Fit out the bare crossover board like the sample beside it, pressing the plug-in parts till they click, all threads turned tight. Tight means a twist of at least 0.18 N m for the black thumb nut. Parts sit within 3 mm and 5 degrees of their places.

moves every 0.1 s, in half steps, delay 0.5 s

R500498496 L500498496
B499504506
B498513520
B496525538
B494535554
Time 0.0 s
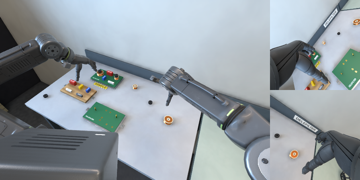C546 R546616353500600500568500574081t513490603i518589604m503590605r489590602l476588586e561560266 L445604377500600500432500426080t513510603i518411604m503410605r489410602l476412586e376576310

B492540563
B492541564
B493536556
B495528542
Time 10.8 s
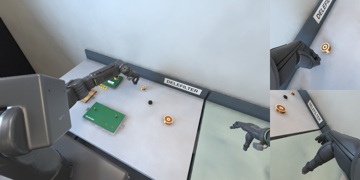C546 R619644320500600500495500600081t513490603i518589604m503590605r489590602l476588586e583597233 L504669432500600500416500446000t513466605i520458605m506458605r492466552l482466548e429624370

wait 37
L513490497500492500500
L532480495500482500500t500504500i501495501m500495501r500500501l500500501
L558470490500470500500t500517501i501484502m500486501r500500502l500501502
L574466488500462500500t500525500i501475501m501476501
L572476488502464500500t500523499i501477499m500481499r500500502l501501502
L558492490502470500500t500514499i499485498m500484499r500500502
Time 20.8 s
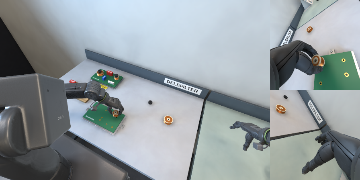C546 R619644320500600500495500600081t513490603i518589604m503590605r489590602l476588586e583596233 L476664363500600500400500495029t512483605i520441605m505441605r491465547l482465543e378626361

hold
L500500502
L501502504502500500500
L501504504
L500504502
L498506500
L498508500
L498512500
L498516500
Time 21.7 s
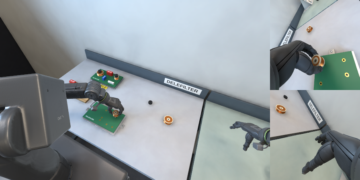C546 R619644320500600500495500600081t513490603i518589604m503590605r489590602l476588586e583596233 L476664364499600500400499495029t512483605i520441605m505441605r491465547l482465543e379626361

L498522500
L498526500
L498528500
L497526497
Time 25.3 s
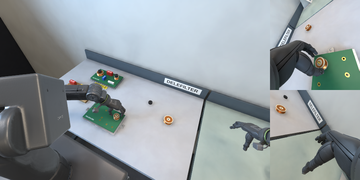C546 R619644320500600500495500600081t513490603i518589604m503590605r489590602l476588586e583596233 L477667364499600500400499495045t513490605i520432605m505432606r492466555l482467549e380627361

L678504491
L678508491
L674510492e672490473
L668514493
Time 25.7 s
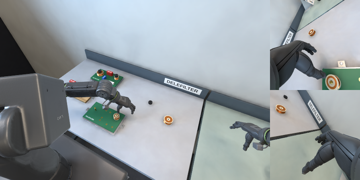C546 R619644320500600500495500600081t513490603i518589604m503590605r489590602l476588586e583596233 L490661364499600500400499495065t513499605i520422605m505422606r492466556l482467550e396629367

L649514495
L628514494
L597512495
L571510495e573480465
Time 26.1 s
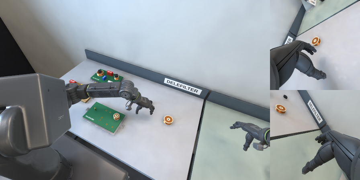C546 R619644319500600500495500600081t513490603i518589604m503590605r489590602l476588586e583596233 L520661363499600499400499495067t513501605i520421605m505421606r492466556l482467550e423630368

L541506499e544482479
L520502500
hold
hold
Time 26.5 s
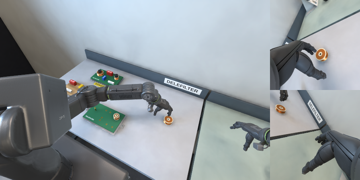C546 R619644319500600500495500600081t513490603i518589604m503590605r489590602l476588586e583596233 L544664362499600499400499495067t513501605i520421605m505421606r492466556l482467550e447628362

hold
hold
L497512497
L497526497t500499500i500503500m500502500
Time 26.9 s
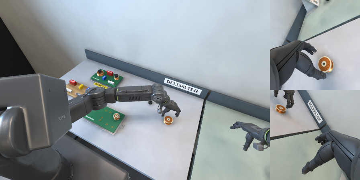C546 R619644319500600500495500600081t513490603i518589604m503590605r489590602l476588586e583596233 L554665362499600500400499495067t513501605i520421605m505421606r492466556l482467550e456625358

L497546497500500498500t500496500i500505500m500504500e501514494
L497558497m500505500e501514494
L497558497i500505500m500505500e503506497
L496548499t500497500i500505500m500505500e505504497
L498530500t500497500i500505500m500505500
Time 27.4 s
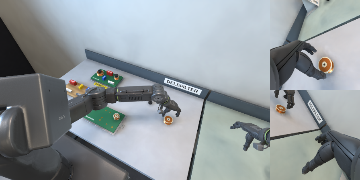C546 R619644319500600500495500600081t513490603i518589604m503590605r489590602l476588586e583596233 L554665362500600500400500495067t513501605i520421605m505421606r492466556l482467550e456625358

Lt500497500i500505500m500505500
Lt500497500i500505500m500505500
L496500499t500497500i500501500m500506500
Lt500501500i500499500m500506500
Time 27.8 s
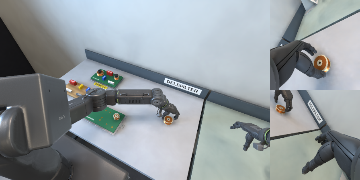C546 R619644319500600500495500600081t513490603i518589604m503590605r489590602l476588586e583596233 L554672362500600500400500495059t513497605i520426605m505425606r492466556l482467550e456627357

Lt500496500i500502500m500502499
Lt500487499i499507499m500505498r500500498l501500499
Lt501478497i499511498m500508497l501500498
Lt501478498i499510499m500509498r500500497
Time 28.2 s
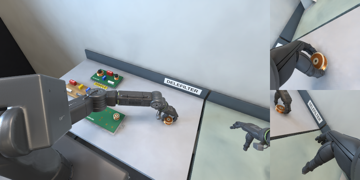C546 R619644319500600500495500600081t513490603i518589604m503590605r489590602l476588586e583596233 L554677362501600500400501495050t513494605i520432605m505431606r492466556l482467550e456628357

L498496500t501477497i499511499m500511498l500500498
L498482500r500500498l500500498e503484503
L498462500i499512498m500512497r500500498e502472509
L498432500r500500498l501500498
L497410497
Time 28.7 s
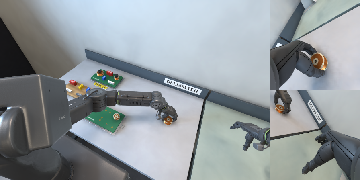C546 R619644319500600500495500600081t513490603i518589604m503590605r489590602l476588586e583597233 L554677362500600500400501495047t513493605i520433605m505433605r492466555l482467549e456628357

L497392497r500500498l500499498
L495390497
L496404499
L496426499r500499498l500499499
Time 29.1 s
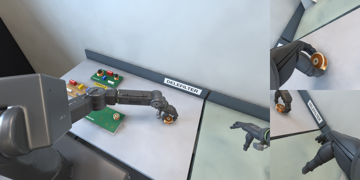C546 R619644320500600500495500600081t513490603i518589604m503590605r489590602l476588586e583596233 L554675362500600500400501495046t513492605i520434605m505433605r492466552l482467546e456626358

L496452499
hold
hold
hold
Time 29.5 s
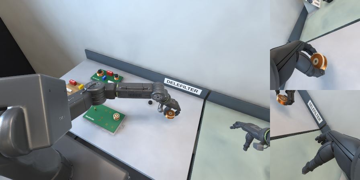C546 R619644319500600500495500600081t513490603i518589604m503590605r489590602l476588586e583596233 L554662362501600500400501495046t513493605i520434605m505434605r492466550l482466544e455619360

Lr500499499l500500499
hold
B500501500
B496507500
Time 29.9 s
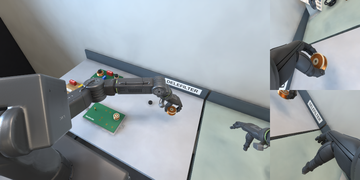C546 R619644319500600500495500600081t513490603i518589604m503590605r489590602l476588586e583596233 L554652362501600500400501495046t513493605i520434605m505434605r492466548l482465544e455615361

B490519500
B482533500
B476545500
B472552500
B471555500
B472552500
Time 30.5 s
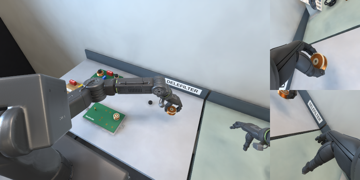C546 R619644320500600500495500600081t513490603i518589604m503590605r489590602l476588586e582596233 L554652362500600500400500495046t513493605i520434605m505434605r492465547l482465543e454615361

B476545500
B482534500
B489521500
hold
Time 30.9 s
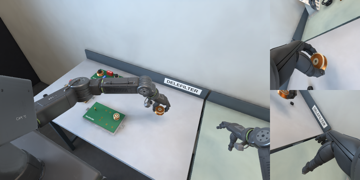C546 R599643319500600500495500600081t513490603i518589604m503590605r489590602l476588586e564596232 L534652362501600500400501495046t513493605i520434605m505434605r492465547l482465543e435615362

hold
hold
hold
hold
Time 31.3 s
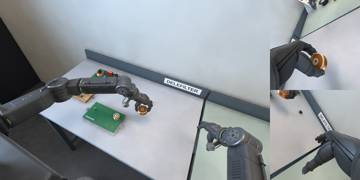C546 R577643319500600500495500600081t513490603i518589604m503590605r489590602l476588586e542596233 L512652361501600500400501495046t513493605i520434605m505434605r492465547l482465543e415615361

hold
hold
hold
hold
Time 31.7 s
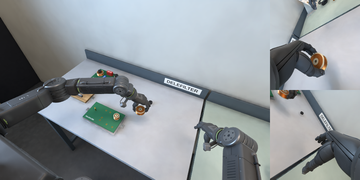C546 R577644319500600500495500600081t513490603i518589604m503590605r489590602l476588586e540596233 L511653361500600500400500495046t513493605i520434605m505434605r492465547l482465543e413615360

hold
hold
L477496503500496500500
L457498507500492500500
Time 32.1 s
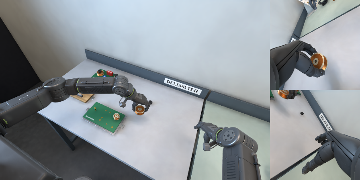C546 R575643319500600500495500600081t513490603i518589604m503590605r489590602l476588586e540596232 L510652361501600500400501495046t513493605i520434605m505434605r492465547l482465543e412615361

L427498516500484500500
L397500522500478500500
L364500531500470500500
L338504535500466500500e352508547
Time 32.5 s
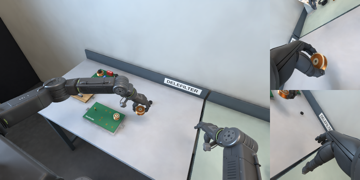C546 R576644319500600500495500600081t513490603i518589604m503590605r489590602l476588586e540596232 L511652361500600500400500495046t513493605i520434605m505434605r492465547l482465543e412615361

L321506540500462500500e338508537
L313512540500460502500e326506524
L313516540500458502500e328508508
L317522541500460502500e333506493
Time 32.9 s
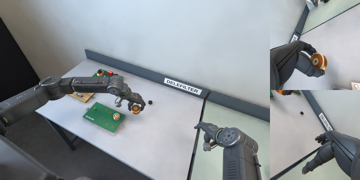C546 R576644319500600500495500600081t513490603i518589604m503590605r489590602l476588586e540596232 L503652363501600500401501489046t513493605i520434605m505434605r492465547l482465543e404616365

L336528537498464502500e350506483
L360534530500470502500e370504477
L397538522500478502500
L429538513500484502500
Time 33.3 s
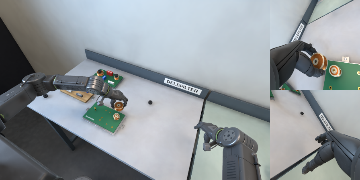C546 R576644319500600500495500600081t513490603i518589604m503590605r489590602l476588586e540597232 L478654369501600501405502470046t513493605i520434605m505434605r492465547l482465543e380617372

L459528507
L481516504
hold
L496500499
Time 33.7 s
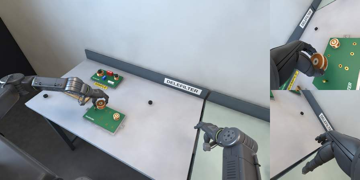C546 R576644319500600500495500600081t513490603i518589604m503590605r489590602l476588586e540596233 L452658375501600501412502452046t513493605i520434605m505434605r492465547l482465543e355619370

hold
hold
L498500498
L499502496500500502500
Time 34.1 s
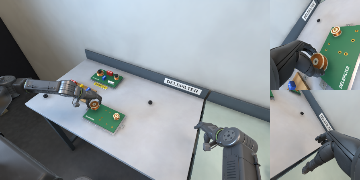C546 R576644319500600500495500600081t513490603i518589604m503590605r489590602l476588586e540596233 L443663377501600501416501446046t513493605i520434605m505434605r492465547l482465543e347620368

L499508496
L497510497
L497514497
L496518499
L498522500
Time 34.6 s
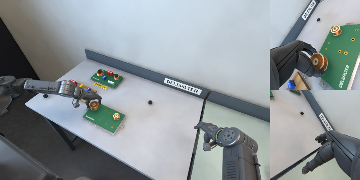C546 R576644319500600500495500600081t513490603i518589604m503590605r489590602l476588586e540596233 L443663377500600501416501446046t513493605i520434605m505434605r492465547l482465543e347620368

L498526500
L498526500
L498524500
L497520497
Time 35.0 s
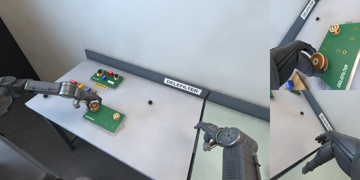C546 R576644319500600500495500600081t513490603i518589604m503590605r489590602l476588586e540596233 L443665377499600500416500446046t513493605i520434605m505434605r492465547l482465543e348621368

L497516497
hold
L498504500
hold
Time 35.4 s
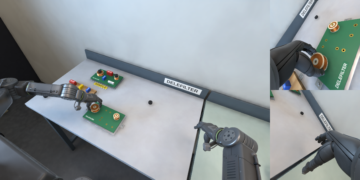C546 R576644319500600500495500600081t513490603i518589604m503590605r489590602l476588586e540596233 L443669377499600500416500446046t513493605i520434605m505434605r492465547l482465543e348623367

Lm500511498r499499500
hold
hold
L498500500t500488499i499506499m500505499
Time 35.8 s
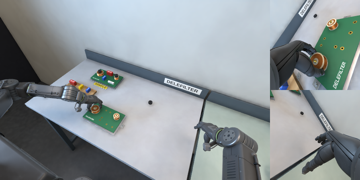C546 R576644319500600500495500600081t513490603i518589604m503590605r489590602l476588586e540596233 L443672377499600500416500446046t513493605i520434605m505434605r492465547l482465543e348624367

Lt500499500i500500501m500500499r501501500
Lt500501500i500499500m500499500
Lt500501500i500498500m500498500
Lt500502500i500498499m500498500
Lt500502500i500497500m500497500
Lt500506500i500492500m500492500r499500502l500501503
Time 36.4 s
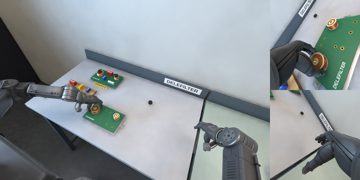C546 R576644319500600500495500600081t513490603i518589604m503590605r489590602l476588586e540596233 L443672377499600501416500446047t513493605i520434605m505433606r491464547l482465543e348624367

Lt500504500m500493500r500501503
Lt500501500l500502505
Lr500501505l500501503
Ll500500501
Ll501500501
Lr500500502l501500501
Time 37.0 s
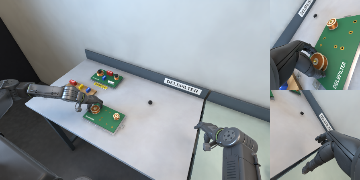C546 R576644319500600500495500600081t513490603i518589604m503590605r489590602l476588586e540596233 L443672377499600500416500446055t513497605i520429605m505429605r492465548l482465543e348624367

Lr500500502
L497488497l500500501
L498472498l500500502
L493456503
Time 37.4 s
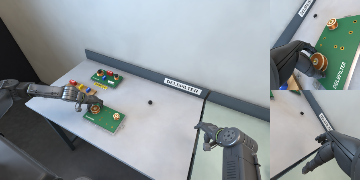C546 R576644319500600500495500600081t513490603i518589604m503590605r489590602l476588586e540596233 L443672377499600500416500446062t513498605i520424605m505424605r492466553l482467547e348624367

L484452509500496498500
L464456525500492500500t500495500i500506500m500506500
L439464544500484500500t500490500i500511500m500511500
L409474566500476500500t500489500i500512500m500512500
L382480586500470500500t499490500i500512500m500512500
L363486600500464500500t499490500i500505500m500505500e403464456
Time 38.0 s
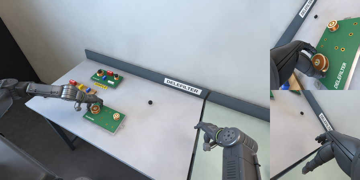C546 R576644319500600500495500600081t513490603i518589604m503590605r489590602l476588586e540596233 L443669377499600501416500446062t513498605i520424605m505424605r492466555l482467550e348623367

L350490610500462500500i500505500m500505500e410460453
L345494613500460500500t500497499i499503499m500503499
L345496613500458500500t500499500i500502500m500503500
L355498605500460500500t501496499i500502500m500502499
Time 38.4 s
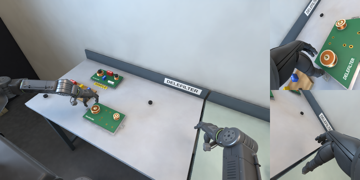C546 R576644319500600500495500600081t513490603i518589604m503590605r489590602l476588586e540596233 L436663382499600500420500440045t513490605i520433605m505433605r492466555l482467550e341619365

L370500594500464500500t501488497i500505499m500505498r500500498l500500498
L395500577502472500500t500498500i500501500m500501500r499500500l500501500
L417500559502478500500t500502501i500499500m500499501r500500501l500500501
L444500539r500500501l500500501
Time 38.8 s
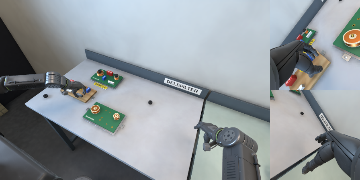C546 R576644319500600500495500600081t513490603i518589604m503590605r489590602l476588586e540597233 L418662396500600500431500428029t512482605i520440605m505439605r492466555l482467550e327614358

hold
hold
hold
L498498500
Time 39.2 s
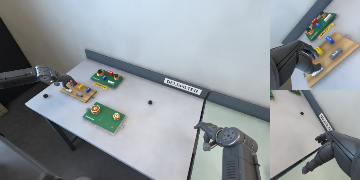C546 R576643319500600500495500600081t513490603i518589604m503590605r489590602l476588586e540597233 L394662414500600499448500414017t513474603i520444605m505444604r492466554l482467549e319611352

hold
hold
L500512498500498500500
L501528496t500495500i500502500m500503500
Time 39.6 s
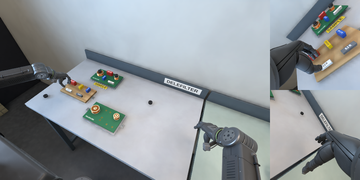C546 R576643319500600500495500600081t513490603i518589604m503590605r489590602l476588586e540597233 L387662419500600500453500412025t513479605i520442605m505442605r492466556l482467550e318610351

L501548496t500493500i500504500m500505500
L501562496500498500500m500505500
L500562498t500494500i500504500m500505500
L500552498t500495500i500504500m500505500
L500532498t500495500i500504500m500505500
L498518498t500500499i500504500m500505500
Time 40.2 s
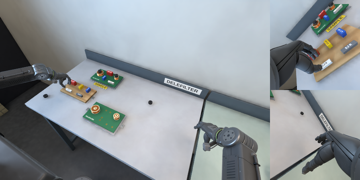C546 R576643319500600500495500600081t513490603i518589604m503590605r489590602l476588586e540597233 L388664419500600500454500411022t513478605i520443605m505443605r492466556l482467550e318611351

Lt500499499m500501499
Lt500493498i500501499m500503498
Lt501488497i499502499m500504498r500500498l500500498
L498498498t502484495i499504498m500506497l501500498
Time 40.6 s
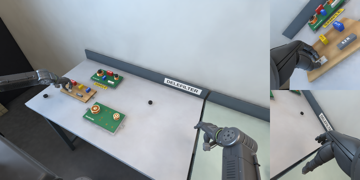C546 R576643319500600500495500600081t513490603i518589604m503590605r489590602l476588586e540597233 L388673419500600500454500411010t513471605i520448605m505449605r492466556l482467550e319613352

L498482498r500500497
L498466500t501487496l501499498
L498450500r500500498
L498446500r500500498l500500498
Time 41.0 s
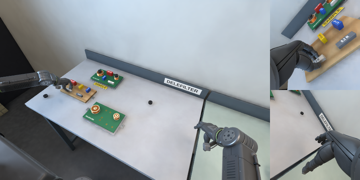C546 R576644319500600500495500600081t513490603i518589604m503590605r489590602l476588586e540597233 L388674419500600500455500411010t512472605i520449605m505450605r492466556l482467550e319614352

L498460498
L498476498r500500498l500500498
hold
Lr500500498l500499498
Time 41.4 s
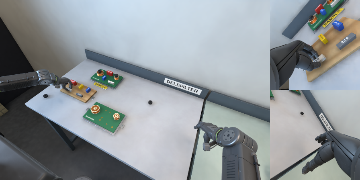C546 R576644319500600500495500600081t513490603i518589604m503590605r489590602l476588586e540597233 L388672419500600500455500411008t513470605i520449605m506449605r492466553l483467547e319614352

hold
hold
L508486492r500499498l500499499
L518474484
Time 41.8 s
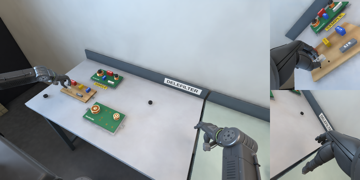C546 R576643319500600500495500600081t513490603i518589604m503590605r489590602l476588586e540597233 L388666419500600500455500411008t513470605i520449605m506449605r492466551l482467545e318612351

L541466464e510490510
L562464444
L589468422498502502500r500499499
L608474403
L625480391
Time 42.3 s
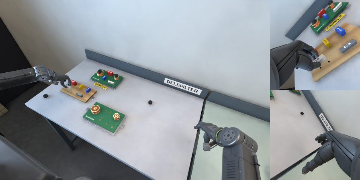C546 R576643319500600500495500600081t513490603i518589604m503590605r489590602l476588586e540597233 L388665418500600500455500411008t513470605i520449605m506449605r492466548l482465544e318612351

L633486384
L635490381e597516561
L638494379500502500500e614494567
L636500379e632468569
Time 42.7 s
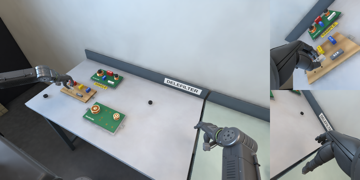C546 R576643319500600500495500600081t513490603i518589604m503590605r489590602l476588586e540596233 L398660410499600500454500411008t513470605i520449605m506449605r492465547l482465543e320611353

L636504379e653450565
L636508379498502500500e668432556
Re501500504 L634512380e686418540
L631518384498502500500e692416521
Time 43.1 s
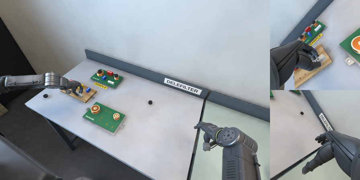C546 R576644319500600500495500600081t513490603i518589604m503590605r489590602l476588586e540596233 L419658393499600499454499411008t513470605i520449605m506449605r492465547l482465543e330614360

L624522388e697418497
L611528400500502500500e683428480
L593530414e657440468
L565534437e620456466
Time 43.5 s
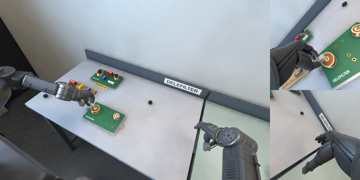C546 R576644319500600500495500600081t513490603i518589604m503590605r489590602l476588586e540596233 L440659374499600499453498412008t513470605i520449605m506449605r492465547l482465543e352609371

L544532459e587472470
L522524476e551484481
hold
hold
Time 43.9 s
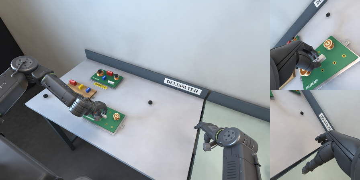C546 R576644319500600500495500600081t513490603i518589604m503590605r489590602l476588586e540596233 L460663357498600499452498412008t513470605i520449605m506449605r492465547l482465543e382596373

hold
hold
L497502497500500502500
L497506497
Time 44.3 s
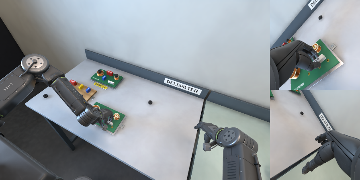C546 R576644319500600500495500600081t513490603i518589604m503590605r489590602l476588586e540596233 L467668351498600499452498412008t513470605i520449605m506449605r492465547l482465543e398590368

L497510497
L496510499502500500500
L496510499
L496508499
L496506499
L498504500
